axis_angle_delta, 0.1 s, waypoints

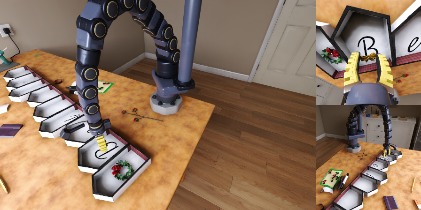R 318 218 809, 0 0 -100, 18 -98 0, 38. Camera 223 647 1299, -21 -75 -63, -96 26 0

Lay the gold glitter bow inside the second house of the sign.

position: 0.0 -0.1 -1.3; rotation: 0.38 0.28 0.88 0.9; gripper: 3.4
